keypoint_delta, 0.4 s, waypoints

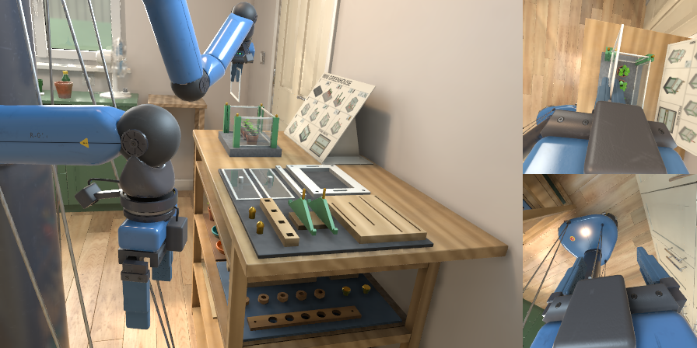R -125 348 466, 0 100 0, -5 0 -100, 94. L -79 144 1402, -10 87 49, 98 0 21, 7. Base. Camera 393, 3 33 94, 100 -8 0

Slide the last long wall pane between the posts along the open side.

R500500500 L496530506489500499503500501 B500500500
